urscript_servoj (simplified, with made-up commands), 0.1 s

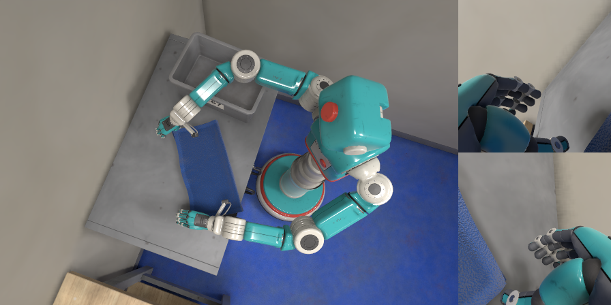R joints 109 51 -117 70 83 -48 22, 471 -290 45, -4 -15 -99, 100 0 -4, 41, tips 10 5 82, 14 56 82, 2 56 82, -9 57 80, -18 58 72. L joints 71 14 -60 59 61 -25 -4, 532 -19 60, 45 -35 -82, -64 51 -57, 41, tips 10 -5 82, 14 -57 83, 2 -57 83, -8 -57 81, -18 -58 72. Torso joints 344. Camera 439 87 1033, -11 -23 -97, -90 44 0
right: servoj([1.9088, 0.8885, -2.0380, 1.2176, 1.4432, -0.8348, 0.3901])
right: rq_move(89)
right: set_thumb([0.010, 0.005, 0.082])
right: set_index([0.014, 0.056, 0.082])
right: set_middle([0.002, 0.056, 0.082])
right: set_ring([-0.009, 0.057, 0.080])
right: set_little([-0.018, 0.058, 0.072])
left: servoj([1.2390, 0.2501, -1.0389, 1.0383, 1.0648, -0.4362, -0.0656])
left: rq_move(88)
left: set_thumb([0.010, -0.005, 0.082])
left: set_index([0.014, -0.057, 0.083])
left: set_middle([0.002, -0.057, 0.083])
left: set_ring([-0.008, -0.057, 0.081])
left: set_little([-0.018, -0.058, 0.072])
set_torso([0.344])

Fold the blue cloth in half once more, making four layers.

right: rq_move(88)
right: set_index([0.014, 0.055, 0.082])
right: set_ring([-0.008, 0.057, 0.080])
left: servoj([1.2362, 0.2542, -1.0373, 1.0493, 1.0543, -0.4399, -0.0539])
left: rq_move(87)
left: set_index([0.014, -0.056, 0.083])
left: set_ring([-0.008, -0.056, 0.081])
